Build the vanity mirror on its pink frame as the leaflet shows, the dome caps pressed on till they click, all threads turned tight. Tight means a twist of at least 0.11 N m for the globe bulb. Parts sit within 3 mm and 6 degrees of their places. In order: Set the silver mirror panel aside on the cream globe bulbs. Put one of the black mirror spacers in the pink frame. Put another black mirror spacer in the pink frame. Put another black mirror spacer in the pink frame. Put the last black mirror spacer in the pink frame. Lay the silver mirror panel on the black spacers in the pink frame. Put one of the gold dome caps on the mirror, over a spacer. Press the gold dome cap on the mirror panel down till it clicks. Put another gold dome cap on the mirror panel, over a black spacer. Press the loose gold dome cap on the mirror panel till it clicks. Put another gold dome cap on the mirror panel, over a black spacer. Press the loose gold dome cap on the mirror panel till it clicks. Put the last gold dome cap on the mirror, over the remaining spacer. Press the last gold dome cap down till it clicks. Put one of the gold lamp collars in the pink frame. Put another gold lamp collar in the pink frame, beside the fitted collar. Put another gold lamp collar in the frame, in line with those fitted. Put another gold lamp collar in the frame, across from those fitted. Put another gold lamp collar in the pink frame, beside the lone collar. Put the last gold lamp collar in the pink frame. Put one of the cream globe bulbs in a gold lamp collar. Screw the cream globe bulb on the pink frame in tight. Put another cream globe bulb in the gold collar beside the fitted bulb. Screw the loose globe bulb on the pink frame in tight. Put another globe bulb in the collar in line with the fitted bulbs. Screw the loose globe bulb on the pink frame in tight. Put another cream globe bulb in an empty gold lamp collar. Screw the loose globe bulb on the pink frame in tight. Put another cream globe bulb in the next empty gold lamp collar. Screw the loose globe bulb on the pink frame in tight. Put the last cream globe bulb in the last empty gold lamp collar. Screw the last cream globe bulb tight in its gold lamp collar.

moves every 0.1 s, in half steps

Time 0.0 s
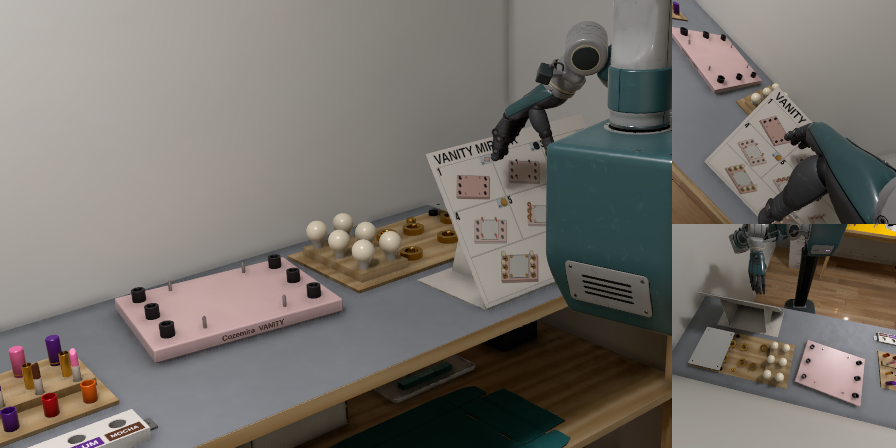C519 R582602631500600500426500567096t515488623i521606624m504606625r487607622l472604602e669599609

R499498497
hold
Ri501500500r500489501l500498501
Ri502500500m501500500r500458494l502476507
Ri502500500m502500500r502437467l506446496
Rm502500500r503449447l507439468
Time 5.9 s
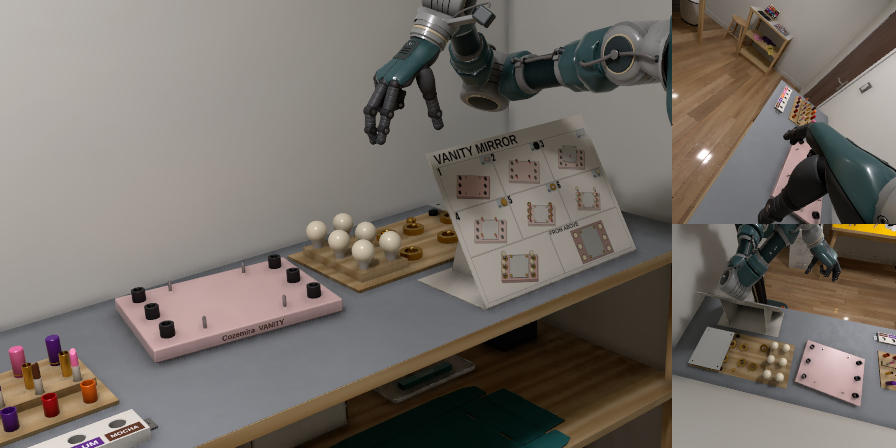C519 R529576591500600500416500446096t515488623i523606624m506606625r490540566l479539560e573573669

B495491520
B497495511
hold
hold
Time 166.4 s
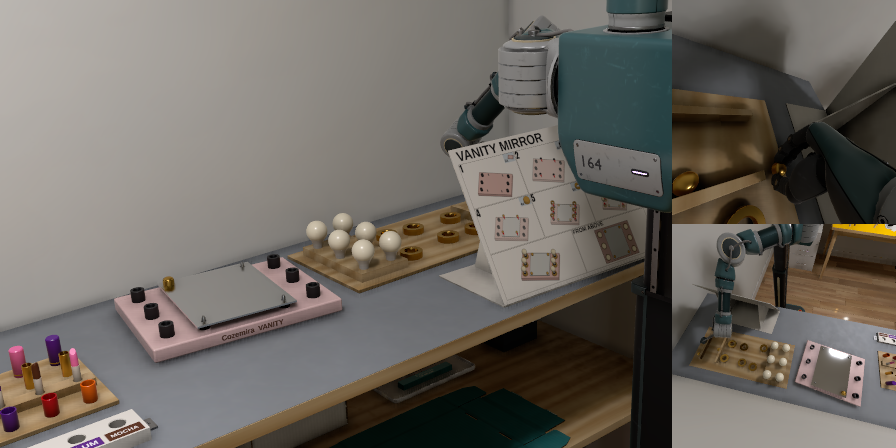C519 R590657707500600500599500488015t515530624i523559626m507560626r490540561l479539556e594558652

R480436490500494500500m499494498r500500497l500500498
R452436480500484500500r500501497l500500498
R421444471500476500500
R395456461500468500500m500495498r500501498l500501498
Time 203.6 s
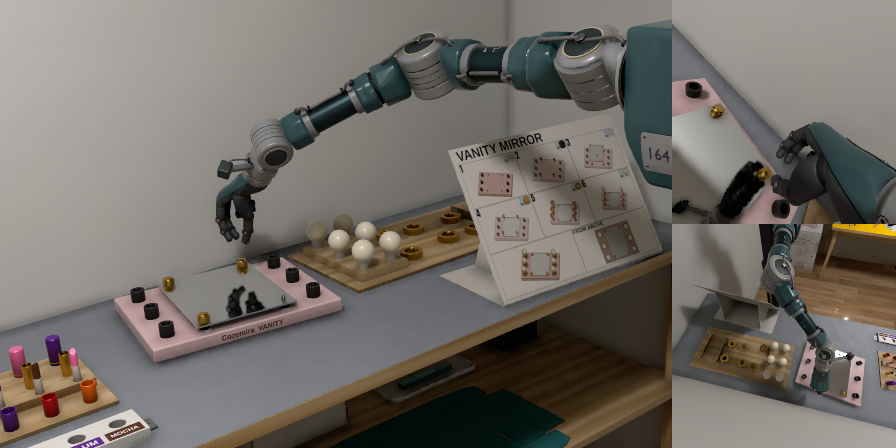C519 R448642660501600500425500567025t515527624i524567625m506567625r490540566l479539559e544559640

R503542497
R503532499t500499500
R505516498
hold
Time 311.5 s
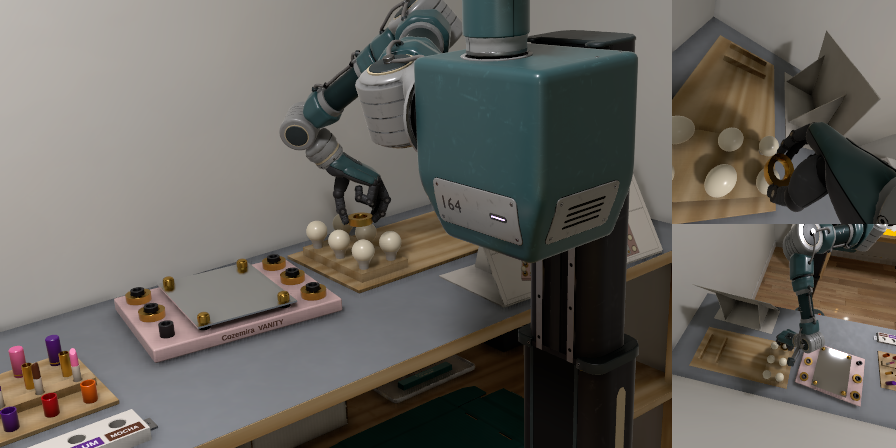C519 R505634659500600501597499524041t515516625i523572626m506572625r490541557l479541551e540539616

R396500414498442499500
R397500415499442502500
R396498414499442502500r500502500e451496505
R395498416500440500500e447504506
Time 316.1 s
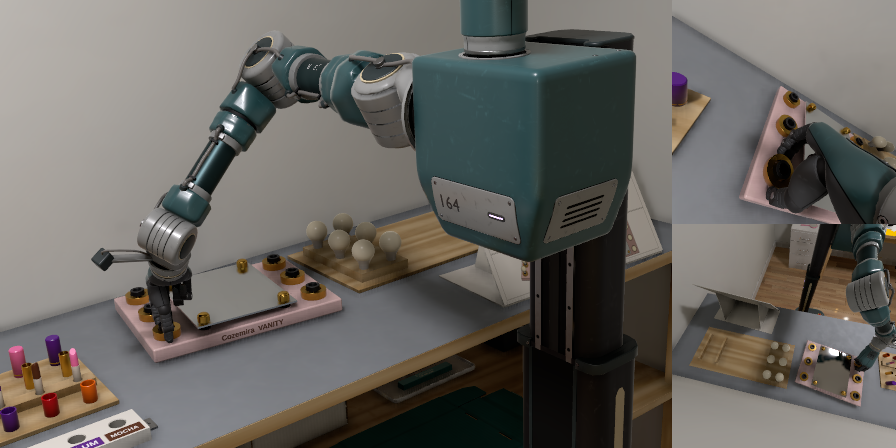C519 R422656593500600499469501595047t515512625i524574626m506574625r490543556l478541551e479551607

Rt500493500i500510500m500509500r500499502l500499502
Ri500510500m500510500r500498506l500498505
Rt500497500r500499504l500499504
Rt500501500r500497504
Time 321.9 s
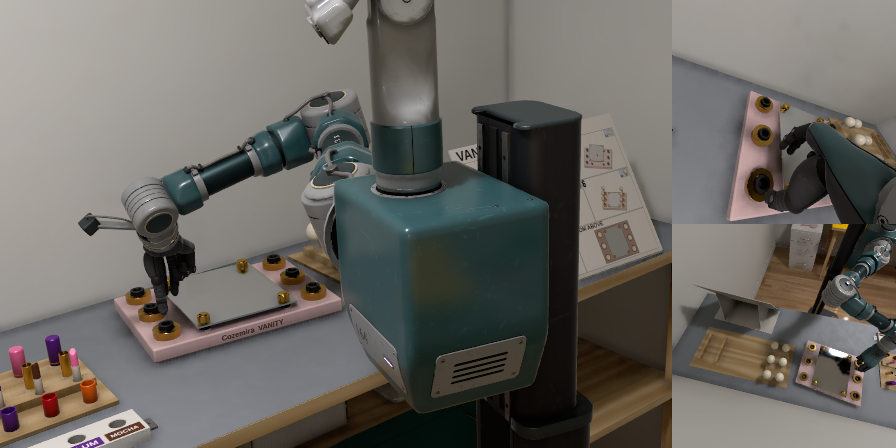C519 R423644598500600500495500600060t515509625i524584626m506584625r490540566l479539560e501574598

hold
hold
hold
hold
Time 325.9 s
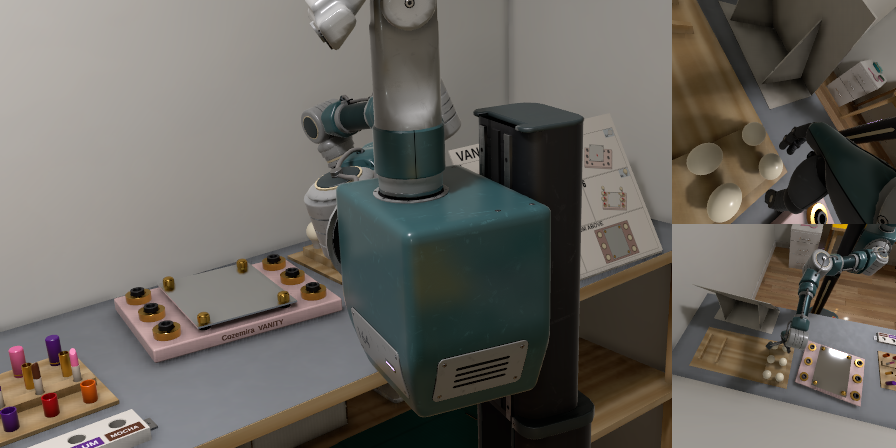C519 R508640657479597511587524456060t515509625i524584626m506584625r490540566l479539560e535570592

R500546498
R498544498
R498534496
R498520496
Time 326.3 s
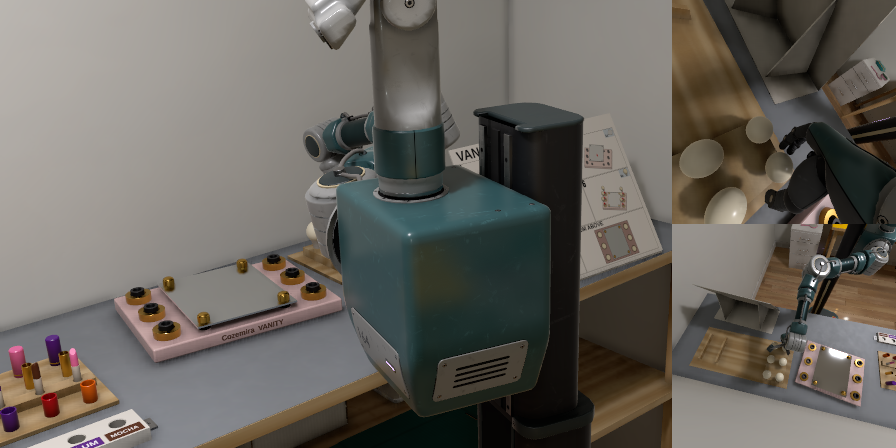C519 R508648658479597511587524456060t515509625i524584626m506584625r490540566l479539560e534574593

R500508496
hold
hold
hold
Rt500504500i500496500m500495500
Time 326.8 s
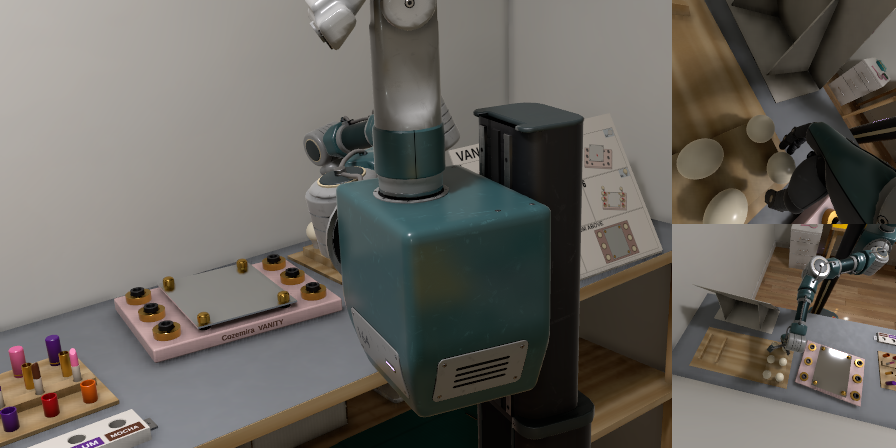C519 R508650657479597511587524456060t515509625i524584626m506584625r490540566l479539560e534575593

hold
Rt500504500i500495500m500495500
Rt500504500i500495500m500495500
Rt500504500i500495500m500495500
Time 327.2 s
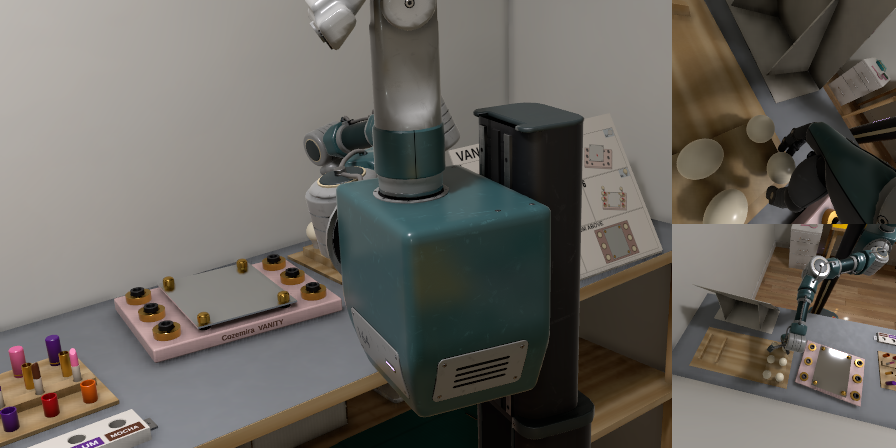C519 R508650657479597511587524456048t515514625i524578626m506577625r490540566l479539560e534575593

Rt500504500i500494500m500495500
Rt500504500i500494500m500495500
Rt500504500i500494500m500495500
Rt500505500i500494500m500495500
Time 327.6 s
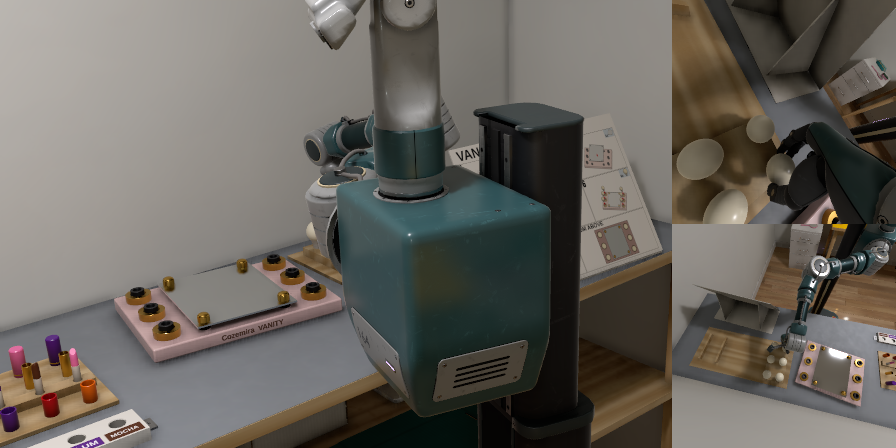C519 R508650657479597511587524456040t515517625i524572626m506572625r490540566l479539560e534575593

Rt500502500i500498500m500499500
Rt500507499i499497499m500498499r500500499l500501499
Rt501513497i499495498m500496498r500500497l501500497
Rt501516497i499493498m500494498
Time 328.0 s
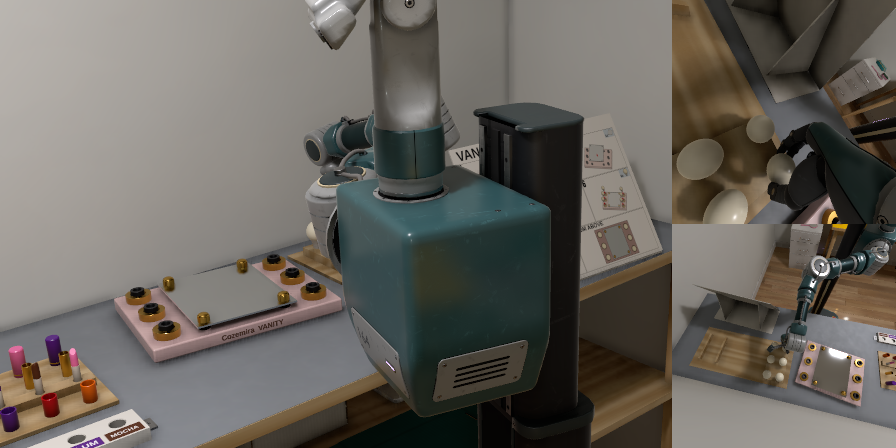C519 R508650657479597511587524456038t515518625i524571626m506572625r490540565l479539558e534575593

Rt501514497i499492498r500500497l501501497
R498490498t500515497i499491498m500492498r500500497l501501497
R498476498r500500497
R496456496502498500500r500500497l500500498
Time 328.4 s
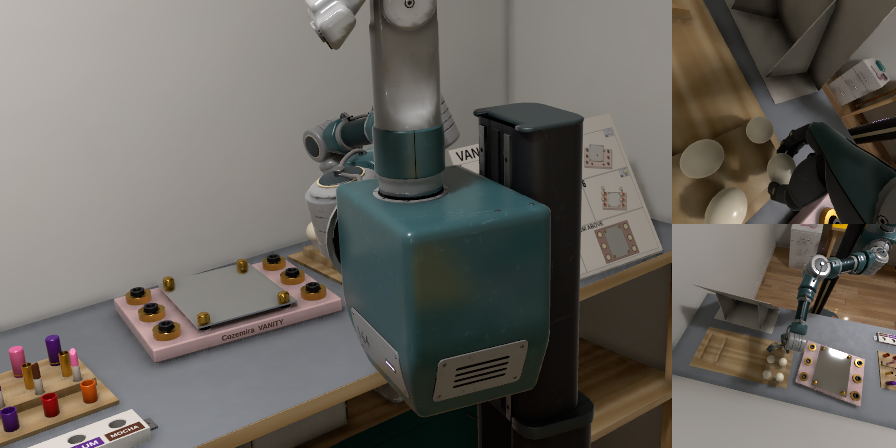C519 R508647658479597511587524457037t515519624i524571625m506571625r490540561l479540554e534574593

R491440493502490500500
R471440489500470500500r500501497l500500498
R441454486500440500500
R415472482500414500500
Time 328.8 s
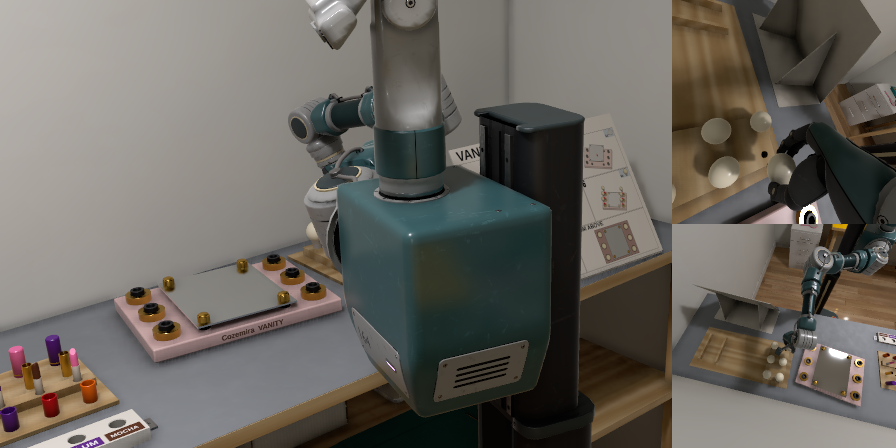C519 R500637656476597505596524483037t515519624i524571625m506571625r491541558l479540552e535567591

R404482479500400500500r499501498l500501499
R400486476500396500500
R400490478500394500500
R398492478500394500500r500502499l500501499
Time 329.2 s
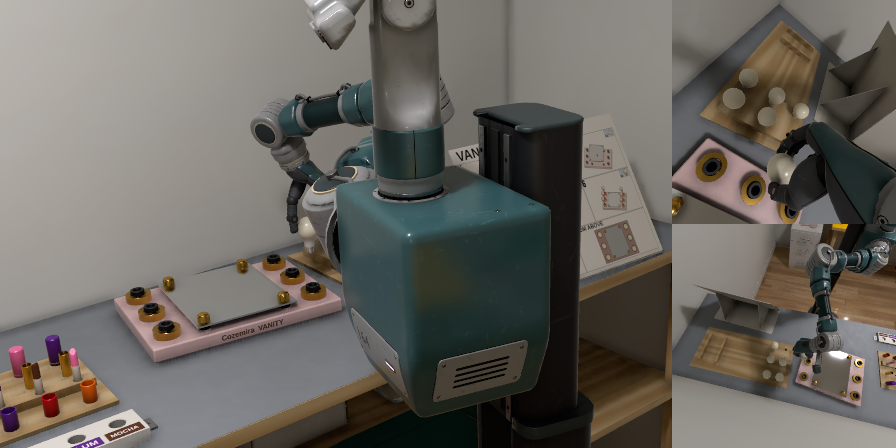C519 R480634651480597487582524552037t515519624i524571625m506571625r490541556l478541551e533564591

R396494478500394500500
R396496476500394500500
R396498476500394502500
R396498474500396502500
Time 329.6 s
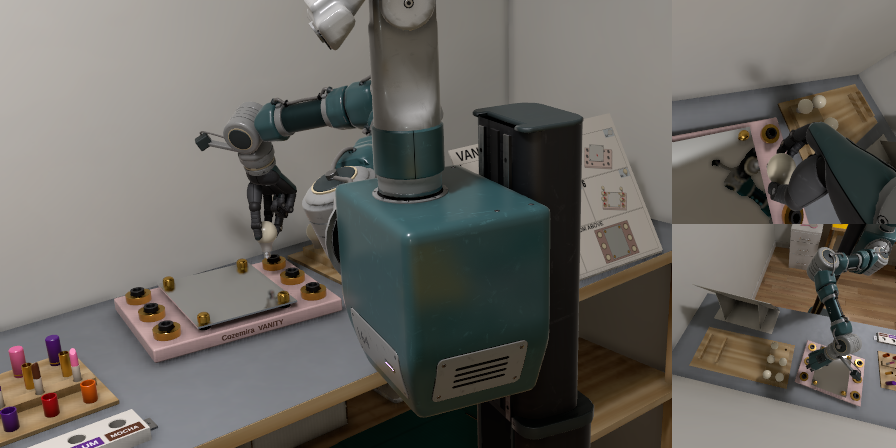C519 R459634646494597476526525593037t515519624i524571625m506571625r490543556l478542551e529564593

R396498474500396502500
R396498474500394500500
R396498474500394500500
R396498472500394500500e442546519
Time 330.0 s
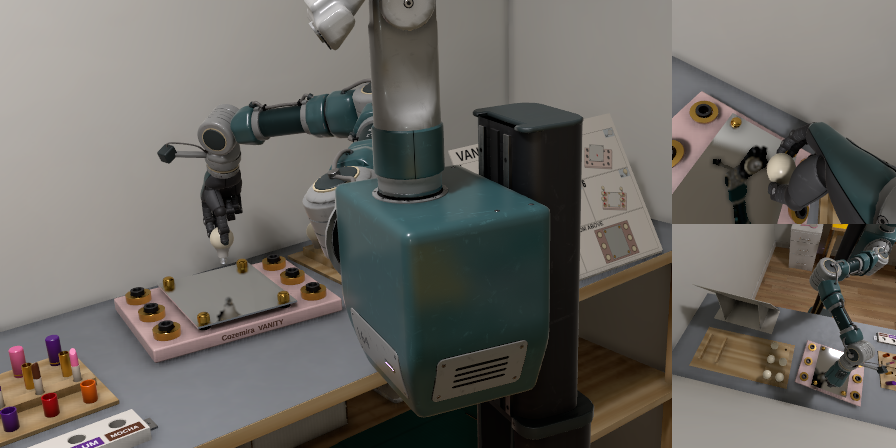C519 R439634641512597478456525586037t515519624i524571625m506571625r490543556l478542551e521569596

R396500472500394502500e436550516
R396498472500394502500
R398498472502394502500
R402498471502396500500
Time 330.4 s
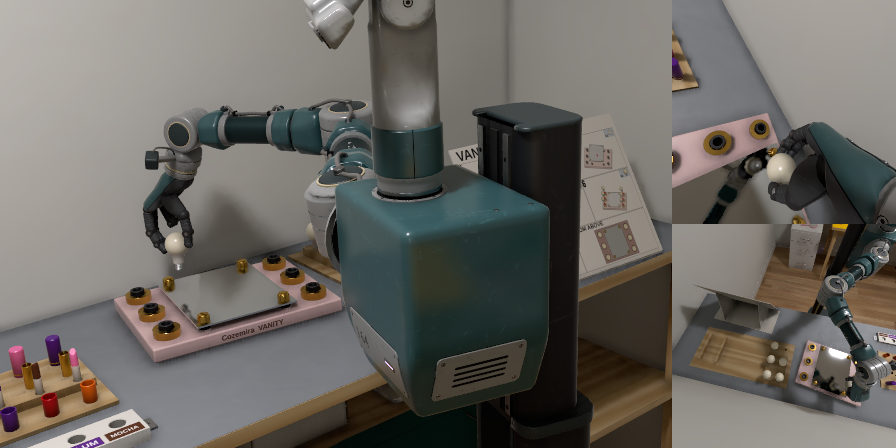C519 R418634637524597491409525534037t515519624i524571625m506571625r490543556l478542551e506578598

R408500471502402500500
R418500474502412500500
R430498477500424502500
R451504483500444502500
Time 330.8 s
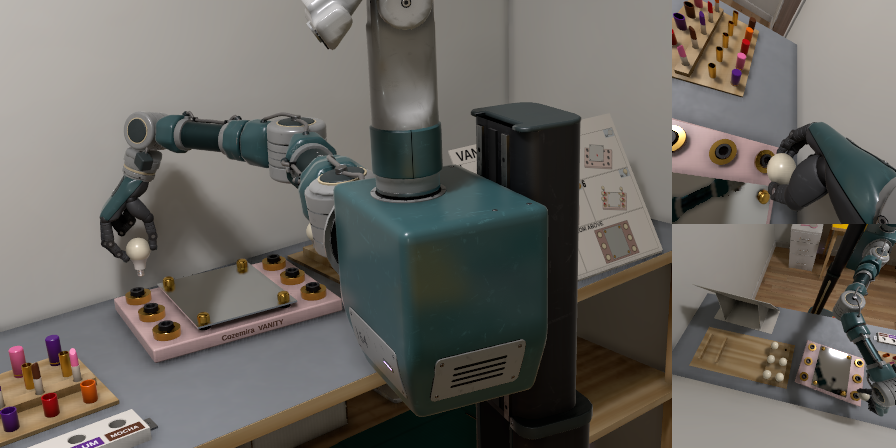C519 R402634633525597506406525479037t515519624i524571625m506571625r490543556l478542551e485582596

R477514490502470502500
R496518498502490500500
hold
R504502498500500500500
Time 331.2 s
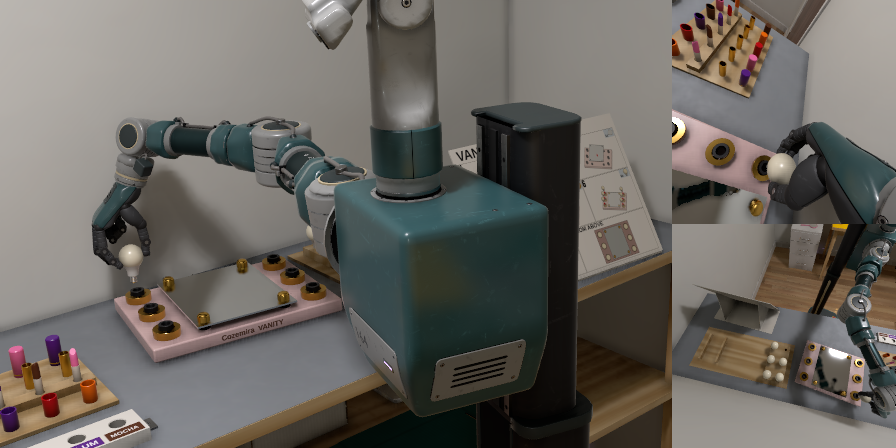C519 R400637633524597508408525471037t515519624i524571625m506571625r490543556l478542551e479583595

hold
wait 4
R504498496
hold
R504498496
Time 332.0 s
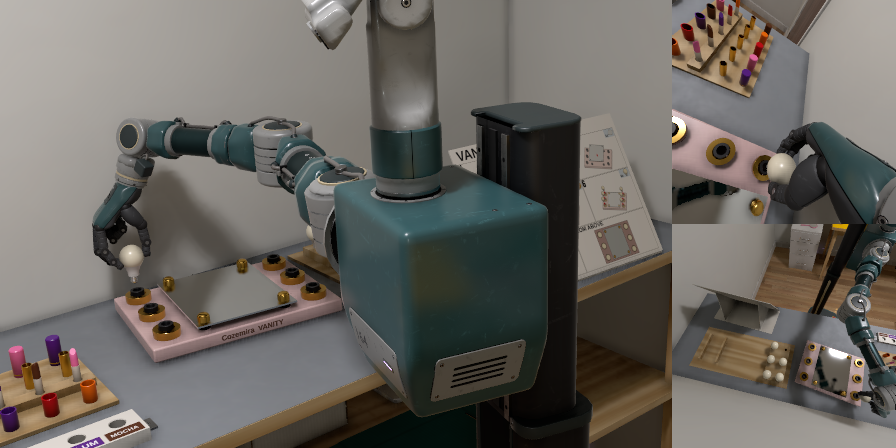C519 R400637633524597508408525471037t515519624i524571625m506571625r490543556l478542551e479583595

hold
hold
R504508496
R505516494
R505520494
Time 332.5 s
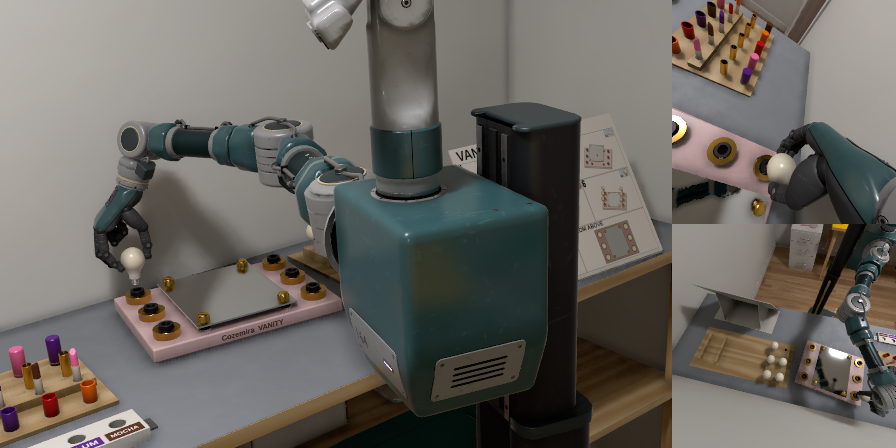C519 R400638632524597508408525471037t515519624i524571625m506571625r490543556l478542551e480583595

R502520496
R502516496
R502510496500498500500
hold
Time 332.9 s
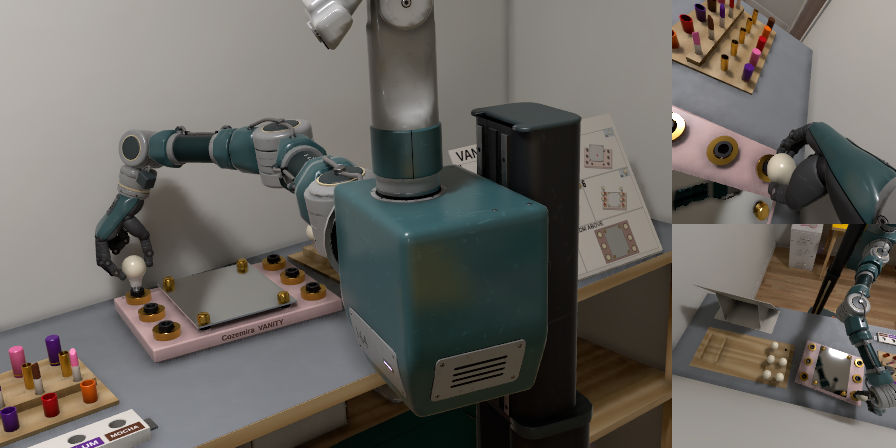C519 R401642632524597508408525471037t515519624i524571625m506571625r490543556l478542551e480583595

hold
R502500498500522500500t502517497i499491498m500491497
R502500498500548500500t502519496i499489498m500489497
R504500500500576500500t503520496
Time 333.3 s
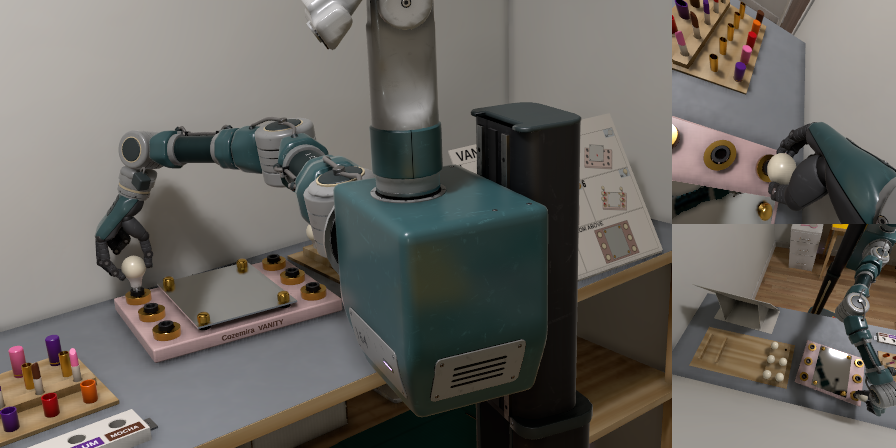C519 R400642632525597506406526479036t515519624i524570625m506571625r490543556l478542551e482582596

R504500500500596502500
R504500500500606502500
R506500501500608502500e516494503
R506500501500608500500
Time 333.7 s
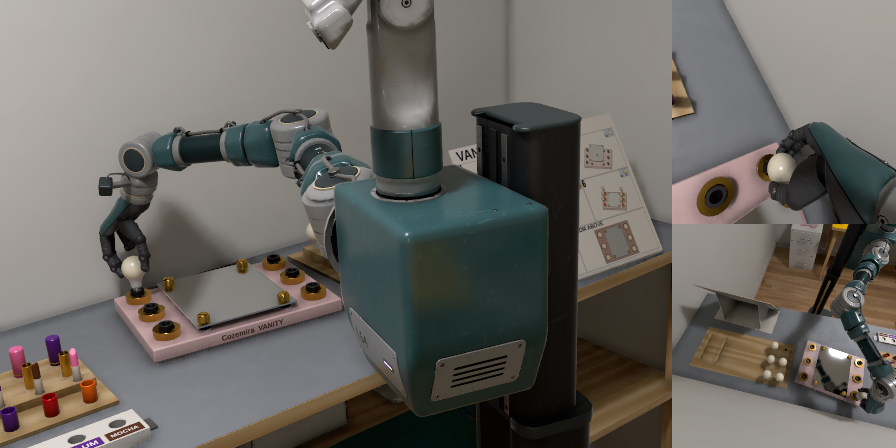C519 R400643632522597488416525549036t515520624i524571626m506572625r490543556l478542551e488580597

R506500499500608500500
R506500499500608500500
R506500497500610500500
R506500497500610498500
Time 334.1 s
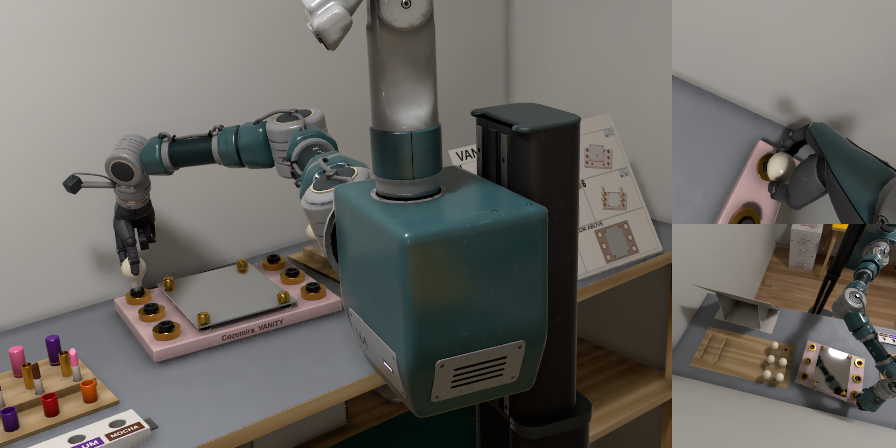C519 R401643633507597476472525593036t516521624i525571626m507572625r490543556l478542551e485579596

R507500495500608498500
R507500495502608498500
R507500495502606500500
R507500493500594500500
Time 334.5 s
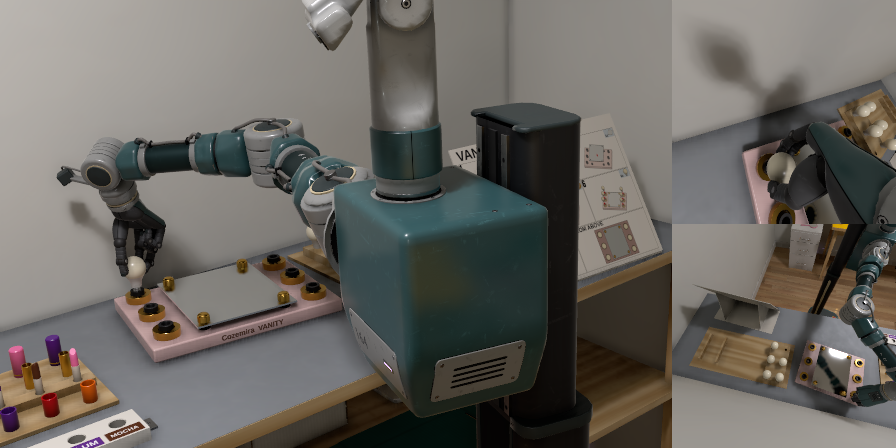C519 R401643633489597479542524587036t517520624i525571626m507572625r490543556l478542551e475582594

R505500492500576500500
R503500494500546498500
R503500494
hold
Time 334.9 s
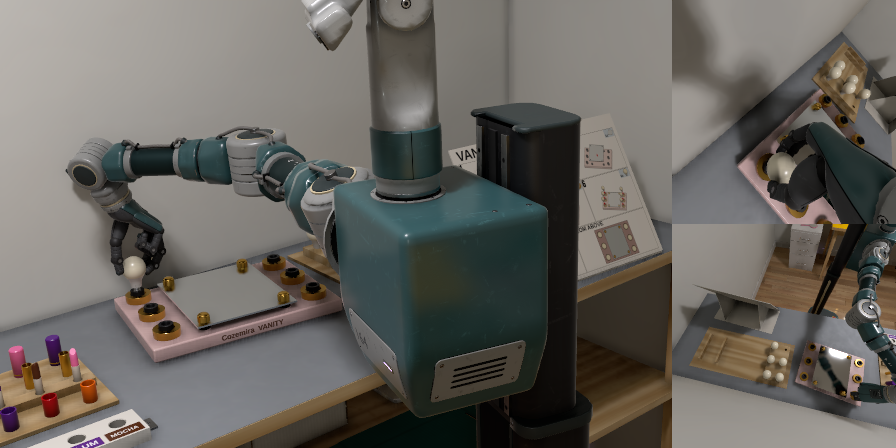C519 R401643633482597484570524567036t517520624i525571626m507571625r490543556l478542551e469585591

Rt499519496i498488497m499488496
hold
R502498496t499510498i499494499m500494498
R502496498t501500500i500501500m501500500
R502496498500498500500t500499500m501501500
R502496498t500499500i500501500m500501500
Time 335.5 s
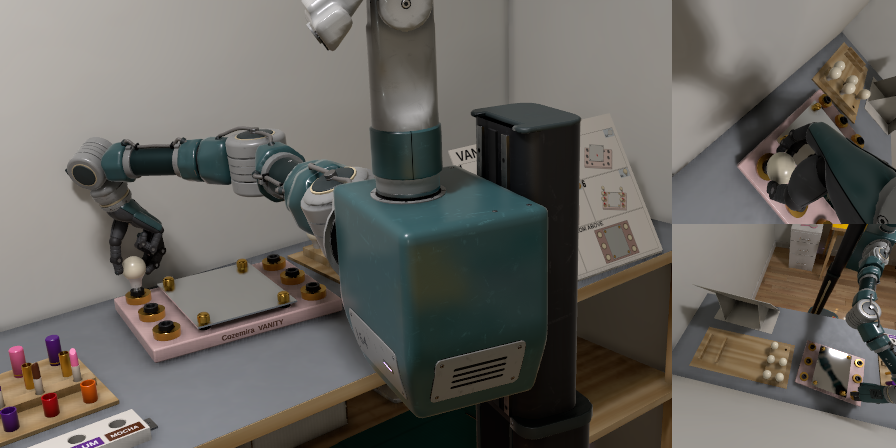C519 R401642633482597484570524567039t517519624i525573626m507573626r490543556l478542551e469585591

R504496500498490502500t500498500i500501500m500501500
R504498500496476504500t500497500i500502500m500502500
R502498502491450507500t499492500i499511499m500509499r500499504l500499503
R500500502485418509500t499492500m500510499
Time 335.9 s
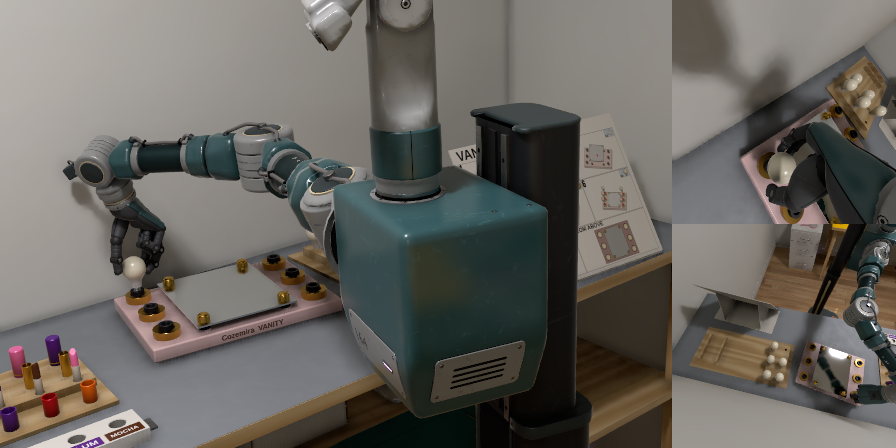C519 R400642633485596475551529581050t517514624i524580626m507579625r490542558l478541552e473583592

R502498504479396508500t499495500i499507500m500507500r500498507l501498506
R500498504475388506500t499498500l500499504
R496498502480386502500r500501503l500500503
R492500497490384501500r500500502l500500502
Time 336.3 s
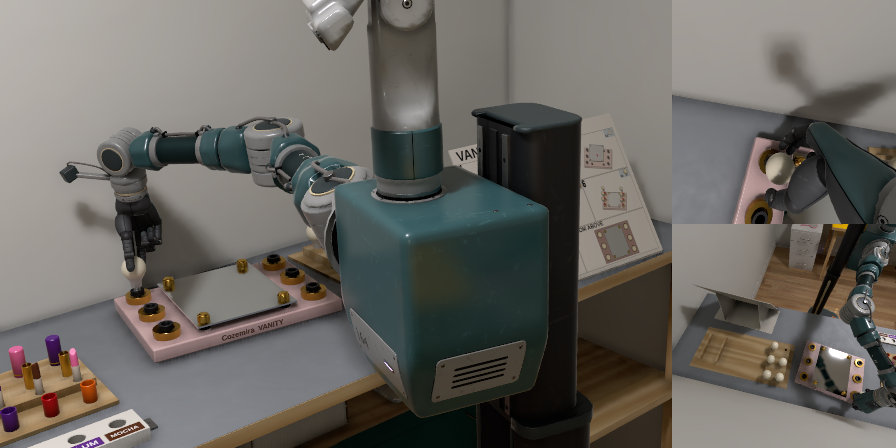C519 R401642633510590458481543588058t516510624i524584626m507584626r490542563l478540557e477582594

R493500493498384500500r500500502
R497498494502386500500
R497498492502386500500l501500501
R499498490500386502500r500499501
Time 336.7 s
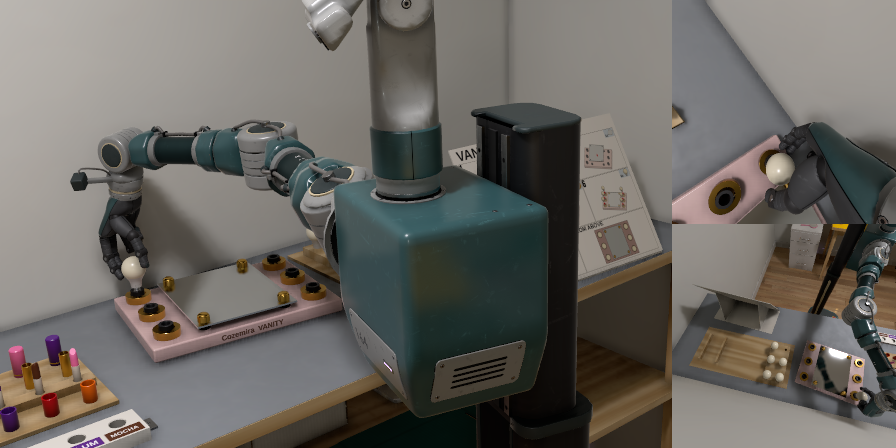C519 R400642633538590478424544548058t515510624i524584626m507584626r490541565l479540559e474583593

R499498488500386500500
R503498490500386500500l500499501
R503498488500384500500
R507498489500386500500
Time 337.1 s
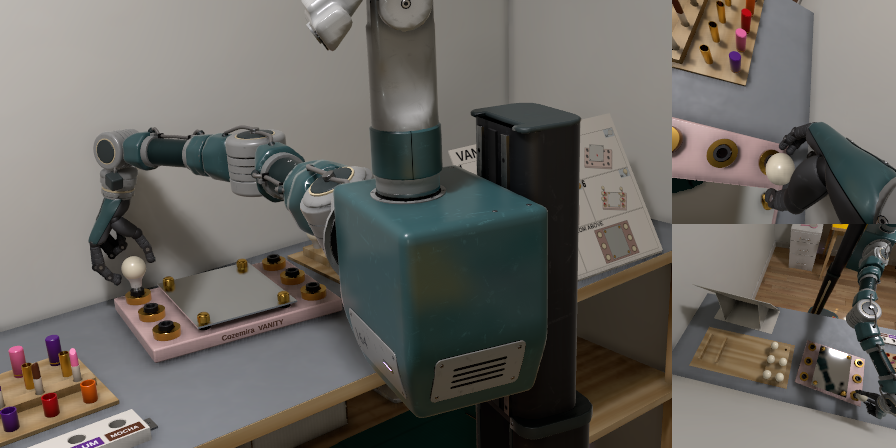C519 R400642633543590511413544478058t515510624i524584626m507584626r490540566l479539560e469585591

R507498489500386500500e465506483
R509498491500386500500e465504485
R511498493500384500500e467504485
R511498493500384500500e473506485
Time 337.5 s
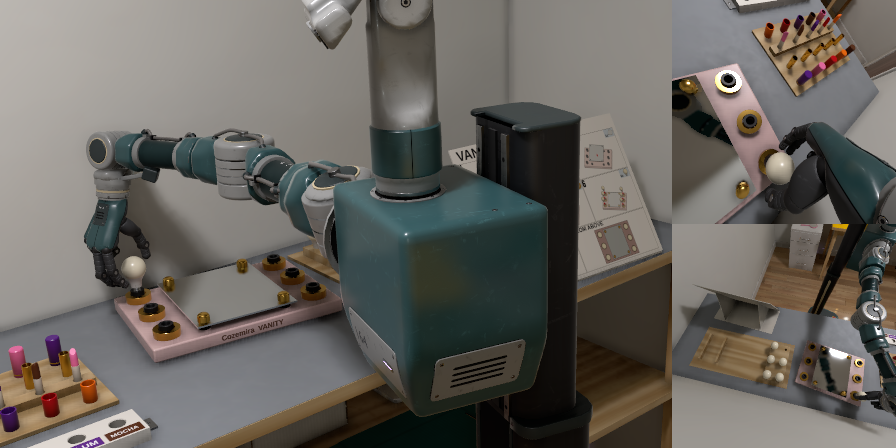C519 R400642633522589539455545423058t515510624i524584626m507584626r490540566l479539560e464585589

R513498493500386500500e483504490
R513498495500386500500e489502493
R514498497500386500500
R514498499500386500500
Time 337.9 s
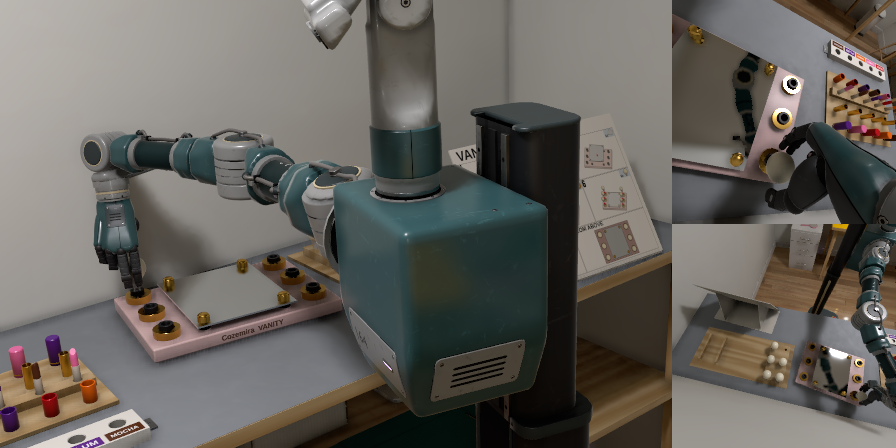C519 R401642633488590543524544414058t515510624i524584626m507584626r490540566l479539560e464585588

R512498499500394500500
R510498501500410500500
R506498499500436498500
R504500498
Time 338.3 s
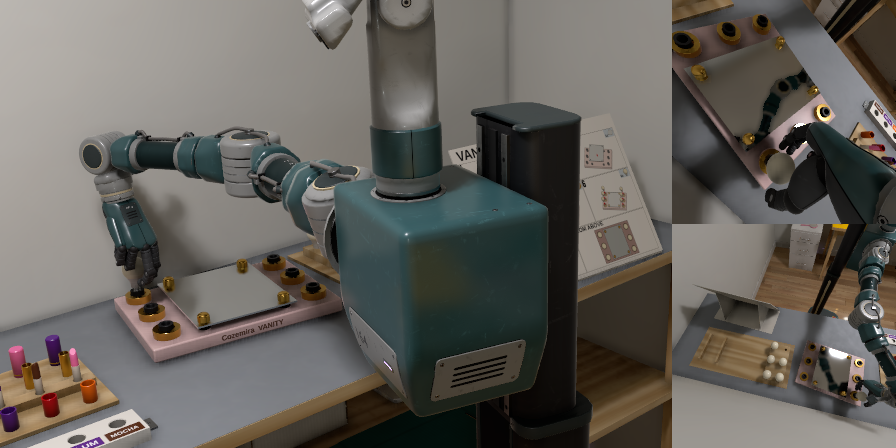C519 R401642633468590530567544440058t515510624i524584626m507584626r490540566l479539560e467585590

R502500498500492500500
hold
hold
R504498496t500503500i500499500m500497500
Rt500505500i500496500m500495500
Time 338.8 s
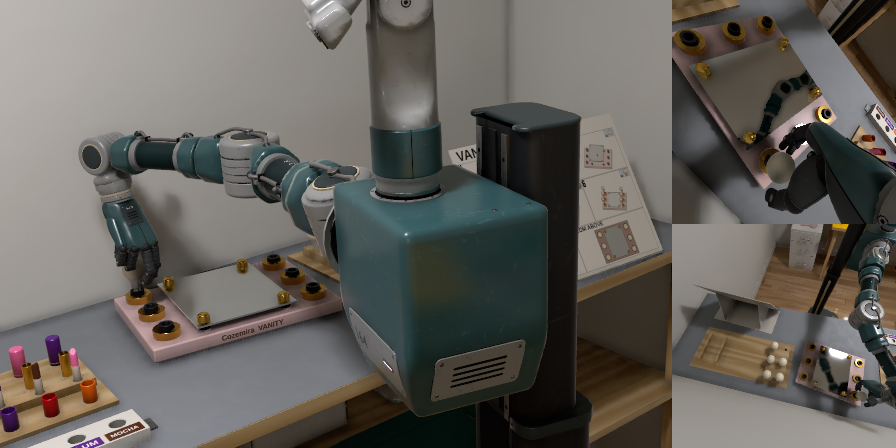C519 R401642633468590530567544441058t516510624i524583626m507583626r490540566l479539560e467585590

Rm500495500
Rt499505500i500496500m500495500
Rt499504500i500495500m500494500
Rt500504500i500494500m500494500
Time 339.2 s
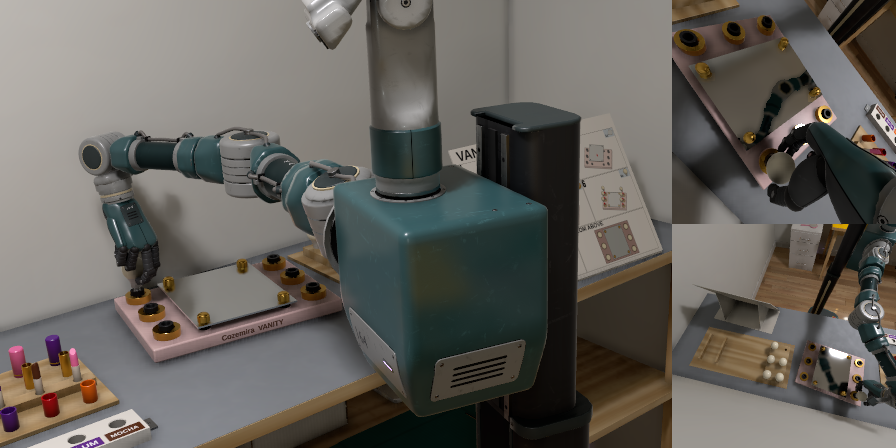C519 R401642633468590530567544440044t515517624i524577626m507575626r490540566l479539560e467585590

Rt500504500i500494500m500494500
Rt500504500i500493500m500494500
Rt500504500i500493499m500499499
Rt500502500i500497499m499497499
Rt501510498i499494498m499494497r500500498l500501498
Rt501517496i499491498m499490497r500500497l501500497
